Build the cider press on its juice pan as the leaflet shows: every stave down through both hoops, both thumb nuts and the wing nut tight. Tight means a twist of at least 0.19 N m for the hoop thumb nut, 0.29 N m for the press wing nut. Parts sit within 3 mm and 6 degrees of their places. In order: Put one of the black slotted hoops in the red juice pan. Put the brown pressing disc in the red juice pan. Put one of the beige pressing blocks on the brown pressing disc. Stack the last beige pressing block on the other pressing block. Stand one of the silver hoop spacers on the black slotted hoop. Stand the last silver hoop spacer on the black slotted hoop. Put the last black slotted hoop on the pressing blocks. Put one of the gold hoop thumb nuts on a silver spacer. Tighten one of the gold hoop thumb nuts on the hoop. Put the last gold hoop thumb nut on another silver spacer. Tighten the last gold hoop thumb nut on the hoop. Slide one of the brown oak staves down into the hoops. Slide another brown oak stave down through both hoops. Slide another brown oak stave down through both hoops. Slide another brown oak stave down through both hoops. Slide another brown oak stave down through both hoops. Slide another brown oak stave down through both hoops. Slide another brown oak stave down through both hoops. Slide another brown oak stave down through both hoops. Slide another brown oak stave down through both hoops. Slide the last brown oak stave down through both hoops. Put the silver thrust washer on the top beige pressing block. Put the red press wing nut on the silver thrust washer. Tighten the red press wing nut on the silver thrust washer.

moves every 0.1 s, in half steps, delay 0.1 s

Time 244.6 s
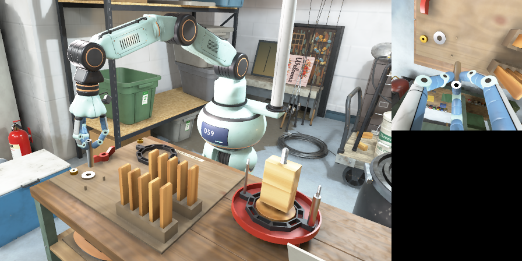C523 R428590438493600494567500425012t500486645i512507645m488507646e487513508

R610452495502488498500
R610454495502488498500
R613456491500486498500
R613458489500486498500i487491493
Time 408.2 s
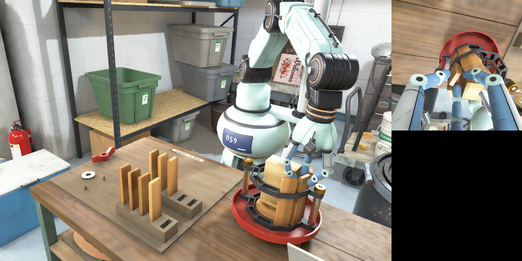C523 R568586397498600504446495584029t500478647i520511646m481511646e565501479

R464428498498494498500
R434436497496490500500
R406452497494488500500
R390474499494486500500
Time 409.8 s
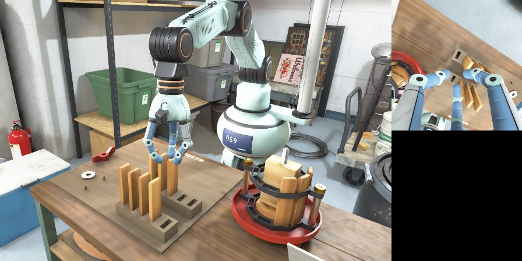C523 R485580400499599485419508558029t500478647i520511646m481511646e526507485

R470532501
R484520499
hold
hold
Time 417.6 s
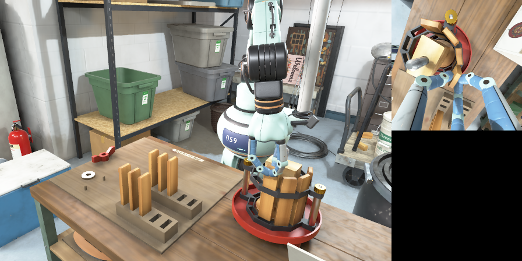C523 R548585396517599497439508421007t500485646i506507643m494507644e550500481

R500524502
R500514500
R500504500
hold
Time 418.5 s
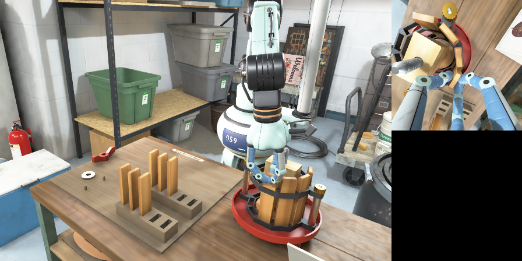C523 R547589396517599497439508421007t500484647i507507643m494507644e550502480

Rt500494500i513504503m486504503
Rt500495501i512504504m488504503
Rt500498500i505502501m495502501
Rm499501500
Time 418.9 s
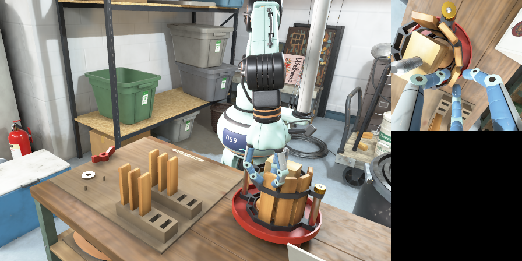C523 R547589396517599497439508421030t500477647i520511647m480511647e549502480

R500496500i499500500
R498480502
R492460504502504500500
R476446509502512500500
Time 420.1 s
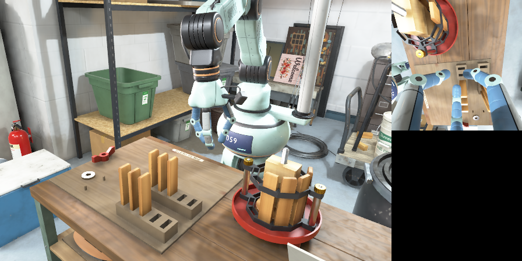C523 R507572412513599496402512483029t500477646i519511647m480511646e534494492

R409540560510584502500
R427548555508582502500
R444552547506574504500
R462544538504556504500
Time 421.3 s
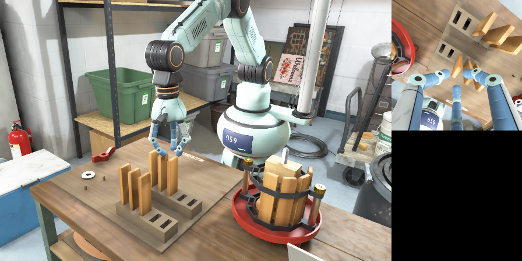C523 R486590427507600495419508558033t500475646i521512647m479512646e526493497

R500540500m499501500
R502524500
hold
hold
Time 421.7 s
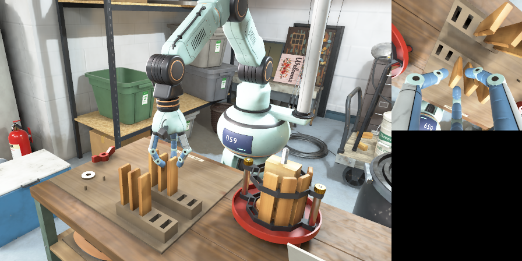C523 R487597427506600495418508557038t500473646i523513647m477514646e525496495

hold
Rt500504500i495497500m504498500
hold
Rt500504500i495497500m504498500
Rt500504500i495497499m504497500
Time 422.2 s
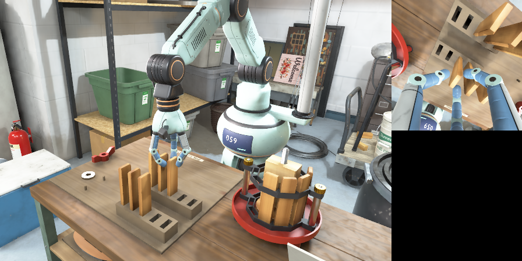C523 R487597427506600495418508557029t500477646i519511647m480512647e525496495

Rt500504500i495497499m504497500
Rt500504500i495497500m504497500
Rt500504500i496498500m504498500
Rt500504500i496498500m504498500
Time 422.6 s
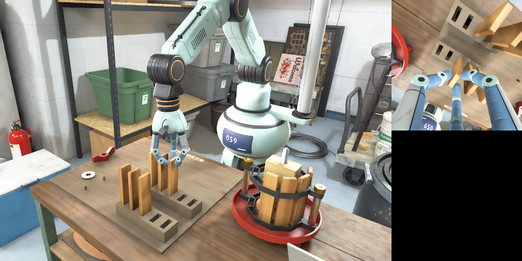C523 R487596427506600495418508557019t500482646i514508647m485509647e525496495

Rt500499500i495497500m504498500
Rm505497500
Ri495496500m505497500
Ri494496499m505497500
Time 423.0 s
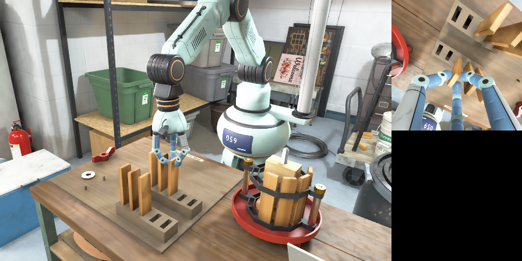C523 R487596427506600495418508557014t500480647i510506648m489507647e525496495

Ri494496499m505497500
Ri495496499m505496499
Rt500505498i496496497m504497497
Rt500511495i489493492m511493492
Rt500517492i483489487m517490487
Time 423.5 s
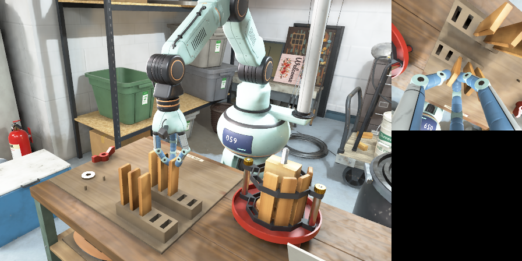C523 R487597427506600495418508557007t500480646i505504647m494504646e525496495

Rt500517492i482489487m518489487
Rt500516493i482489487
hold
hold
R500478500
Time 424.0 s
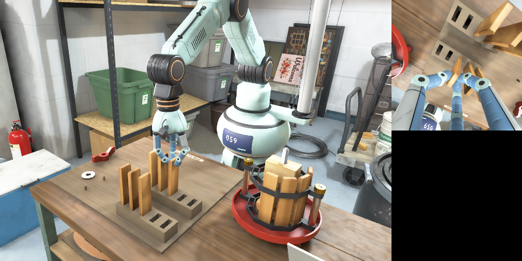C523 R487597427506600495418508557006t500481646i505504646m494504646e525496495

R500452500
R500434500500496500500
R506428498498488500500
R518434495496460500500
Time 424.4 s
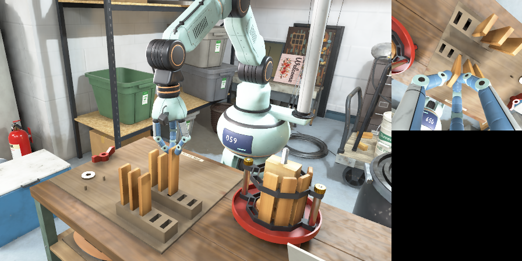C523 R487584427506600495416508553006t500481646i505504646m494504646e527491498

R530442493496430500500
R536450492494416500500
R538452492492410502500
R538450492490408502500
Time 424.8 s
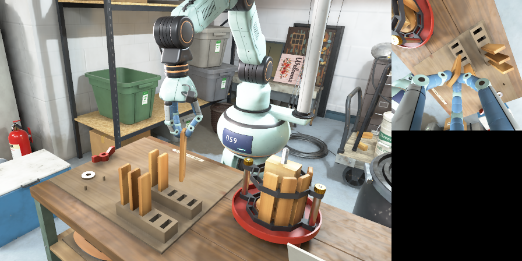C523 R495572425508600495400508496006t500481646i505504646m494504646e532487501

R540452492490408500500
R541456490490408500500
R539460490490408502500
R541464490490408502500
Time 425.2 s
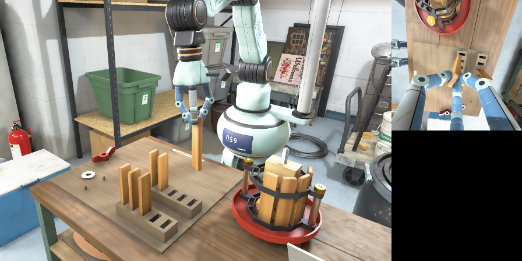C523 R502563424511599494421505439006t500481646i505504646m494504646e535484503

R540468492488408501500
R538474494488408501500
R540478492488408501500
R540484492486410501500
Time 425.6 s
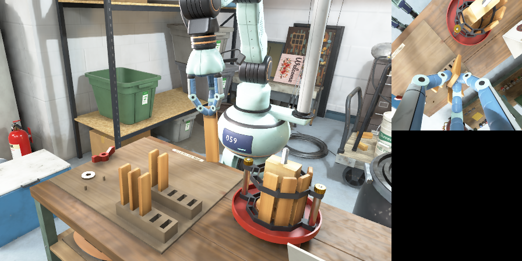C523 R513556422514599493488495401006t500481646i505504646m494504646e540481504

R540486492486410501500
R540490494486408501500
R538492492486408503500
R540494492484408503500
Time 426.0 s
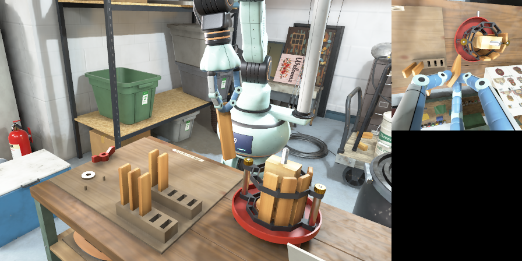C523 R521554421516598493547486413006t500481646i505504646m494504646e542480505

R540496494484412501500
R544508494488428501500
R546522496490448502500
R540528498494472500500
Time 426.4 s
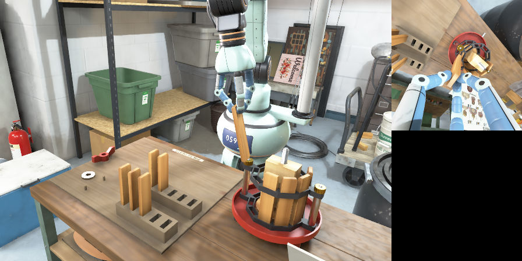C523 R531555419518598493589480459006t500481646i505504646m494504646e546479505

R530524499498488500500
R516514501
hold
hold
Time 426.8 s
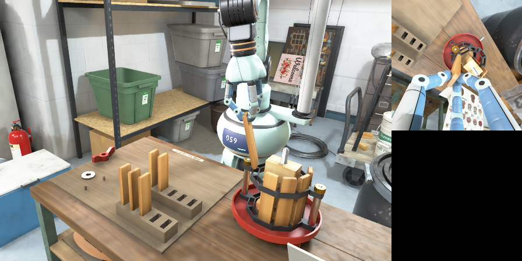C523 R536559419519598493591480465006t500481646i505504646m494504646e547479505

hold
hold
R502510496498496502500
R506520492496494504500
R506522494
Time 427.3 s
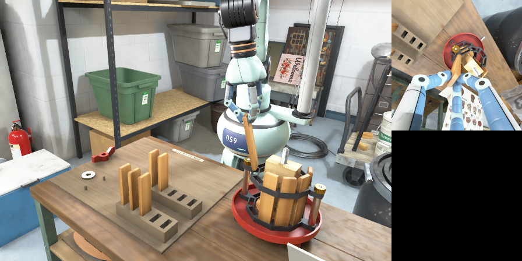C523 R536560419518598492592481466006t500481646i505504646m494504646e547479505

R504518498498498500500
R502510500
hold
R500500500
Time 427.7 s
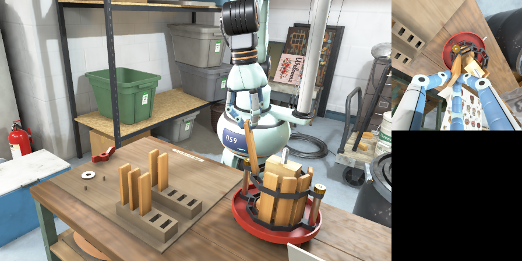C523 R537563418518598492593480468006t500481646i505504646m494504646e548479504

hold
R502500498
R512502495
R524504491
R531508487
R529514487
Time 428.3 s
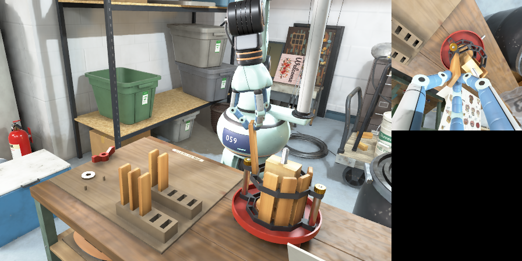C523 R540564417518598491593481468005t500482646i505505646m494504646e549479504

R522530491m517489487
R514546495498500498500t500514494
R508558496
R506564498
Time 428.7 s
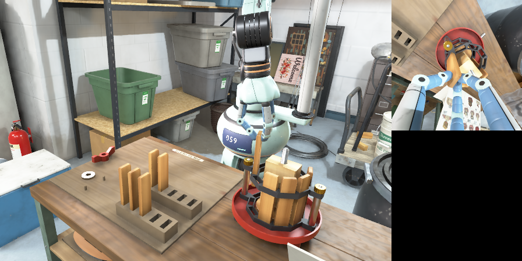C523 R544573415518598491593480468006t500483646i505505647m494505646e550481500

R506556498i482487486
R504542498
R502524500
hold
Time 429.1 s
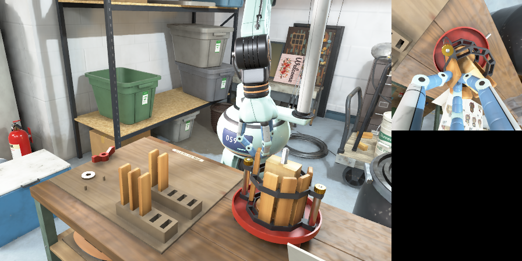C523 R545583415518598491593480468006t500483646i505505647m494505646e549484497

hold
hold
R502510498
R502520500
R500522500
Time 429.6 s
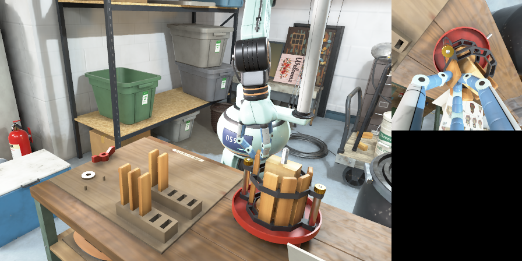C523 R545584415518598491593480468006t500483646i505505647m494505646e549484497

R500520500
R500512500
R500504500
hold
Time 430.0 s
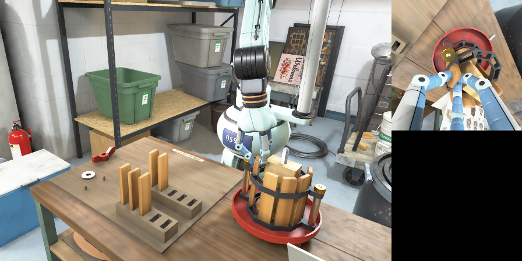C523 R545588415518598491593480468006t500483646i505505647m494505646e549485495

hold
Rt500507497i491493494m509494494
Rt500499500i499500500m501500500
Rt500498500i502501500m498501500
Rt500496500i503502500m497502500
Rt500492500i512506499m489506499
Rt500491500i513505499m489505499
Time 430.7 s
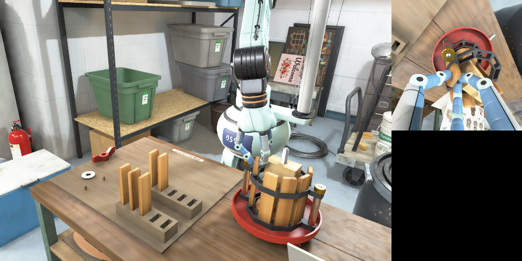C523 R545588415518598491592480468013t500479646i508507647m491507647e549485495

Rt500496501m491503500
Rt500503501i505501500
Rt500505501
Rt500504500
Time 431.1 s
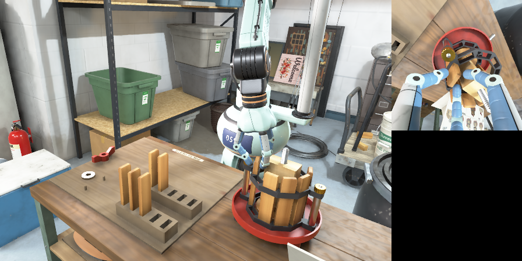C523 R545588415518598491592480468030t500476647i519511646m481511646e549485495

hold
hold
R496482500500504500500
R490462498502510500500
R472454495506528500500
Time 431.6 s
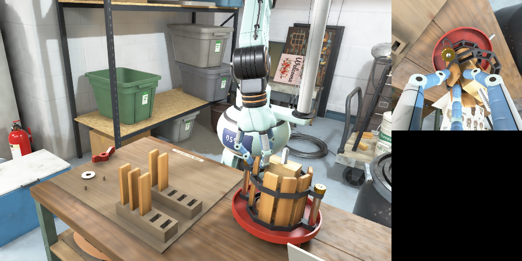C523 R545587415518598491592480467029t500477647i519511646m481511646e549485496

R450458492508550498500
R431462487510570496500
R419470486512582497500
R415474486512588497500
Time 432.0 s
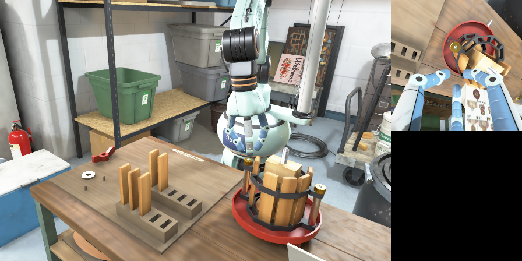C523 R534577413516598490574481435029t500477647i519511646m481511646e546484497

R415474486510588496500
R417476486508588496500
R418482488508590496500
R420490488508592496500
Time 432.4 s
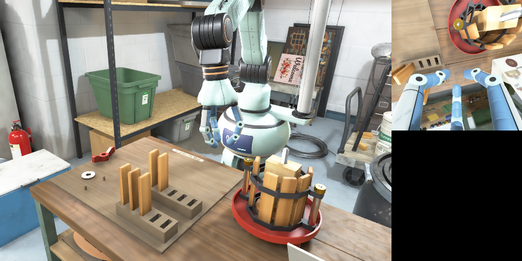C523 R516571410513599489517486402029t500477647i519511646m481511646e539489495

R426496488508588496500
R430502491506588494500
R436508493504588494500
R438516493504590494500
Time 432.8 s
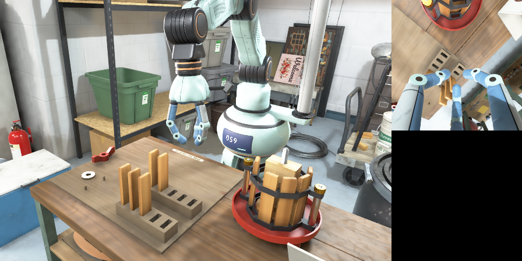C523 R499570407509599488450493414029t500477647i519511646m481511646e531495492

R442522495504590494500
R448530495502590494500
R450534498502590494500
R450538498500590494500
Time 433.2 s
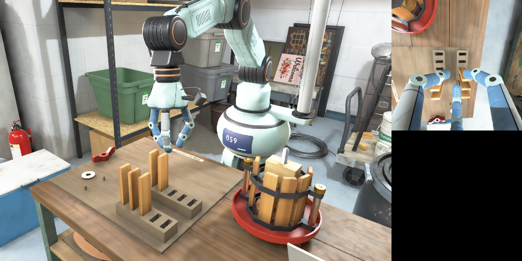C523 R486575406505599486406500465029t500477647i519511646m481511646e525502489

R452540498500590494500
R456536498498584494500
R462532498498574494500
R470524499498556496500
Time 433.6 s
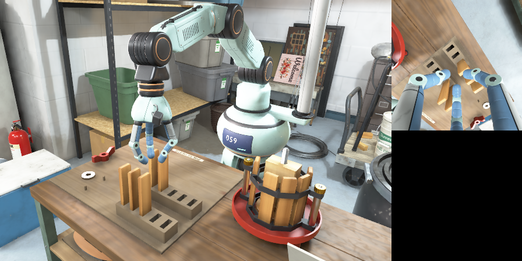C523 R475583405501599485405505530029t500477647i519511646m481511646e521508487

R480516499498538498500
R490508500500520498500
hold
hold
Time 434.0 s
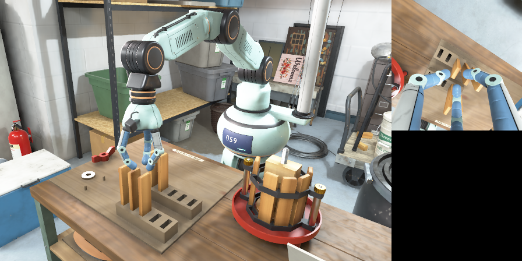C523 R470587405499599484419508558029t500477647i519511646m481511646e518512486

hold
R502522502498498502500t500496500i504502500m496503500
R502542502
R500544500m496502500
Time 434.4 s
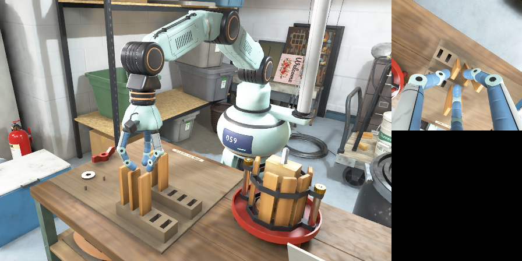C523 R471590405499599484419508558033t500475647i521512646m479512646e518512486

R500538500500498500500
R500524502
R500508500
hold
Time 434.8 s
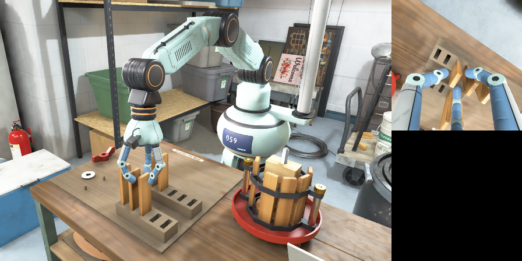C523 R471597405499599484418508557038t500473647i523513646m477514646e518514486

hold
Rt500505500i496498500m504498500
hold
Rt500505500i496498500m504498500
Rt500505500i496498500m504498500
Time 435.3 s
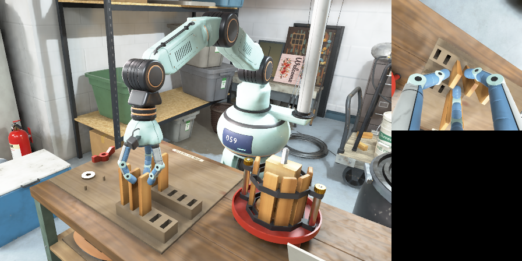C523 R471597405499599484418508557032t500477647i521512646m479512646e518514485

Rt500505500i496498500m504498500
Rt500505500i496498500m504498500
Rt500505500i496497500m504497500
Rt500505500i496497500m504497500
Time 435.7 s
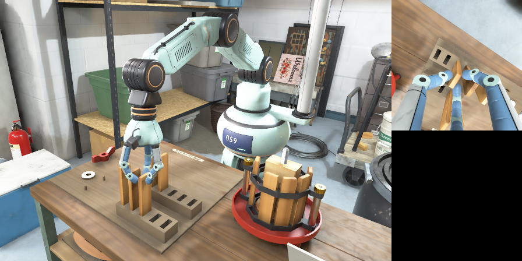C523 R471597405499599484418508557021t500483647i516510647m484510647e518514485

Rt500503499i497498499m503498499
Rt500508495i491494494m509494494
Rt500514492i484490490m515490490
Rt500516492i484489490m515489490
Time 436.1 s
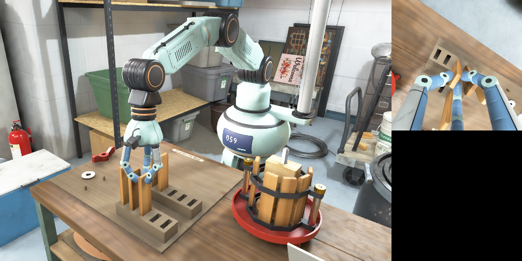C523 R471597405499599484418508557013t500485646i511509645m488509645e518514485

Rm512490492
Ri492490494m509490494
Rt500516492i493490494m508490494
hold
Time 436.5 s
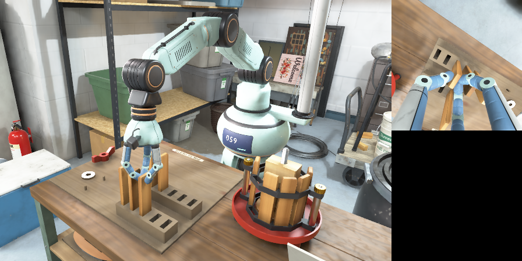C523 R471597405499599484418508557008t500485646i506508643m493508643e518514485

hold
R500476500
R500450500i493489494m507489494
R506424500
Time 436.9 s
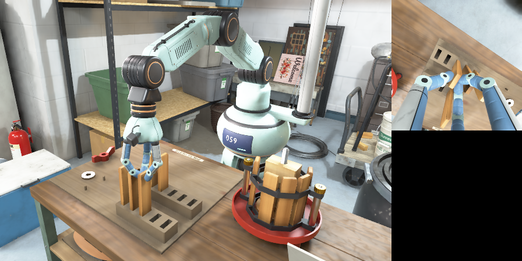C523 R471593405499599483418508557008t500485646i506508643m493508643e518513486

R516406501500496500500
R544404498500490500500i494488494
R572418500502484500500
R592430498502480500500
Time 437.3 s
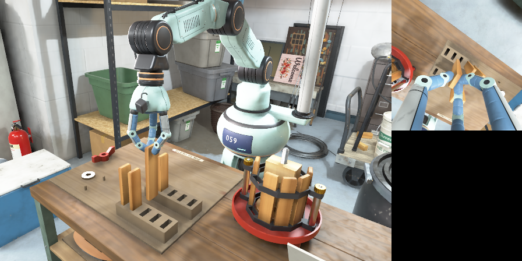C523 R480572405499599483414508551007t500485647i506508643m493508643e524502490

R602438499502478500500t500515492i491491493m509491493
R604440499502476500500
R604442499502476498500
R608442497502476498500
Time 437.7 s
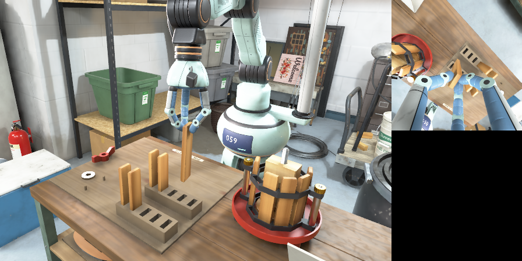C523 R500560405501599484407507537007t500485646i506508643m493508643e533493493

R608448497502472498500
R612468497500462498500
R612490499500452498500
R598512499500448498500
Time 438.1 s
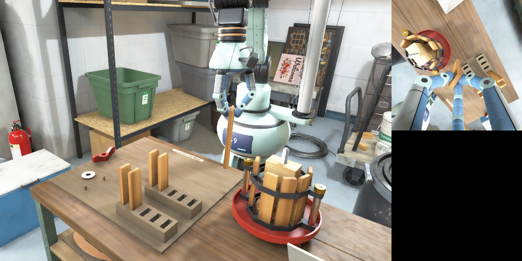C523 R528551405506599486401507508007t500485646i506508643m493508643e546484498

R582528498498448498500
R558532499498458498500
R538526500500472498500
R518514501500486498500
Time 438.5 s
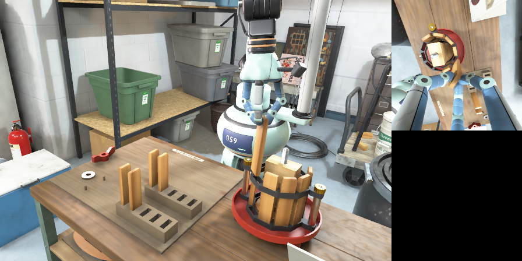C523 R542557405510599488403507476007t500485646i506508643m493508643e551483497

hold
hold
R498500500500500498500
hold
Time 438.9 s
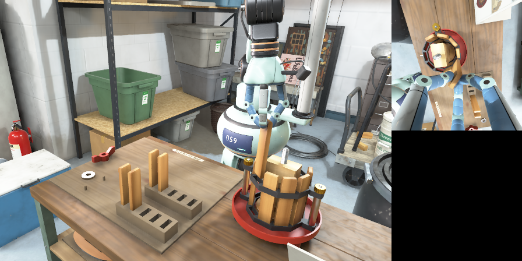C523 R542557405511599488404508474007t500485646i506508643m493508643e551483497

R498506500500498500500
R498516502502496500500
R498524502502496498500
R498524500
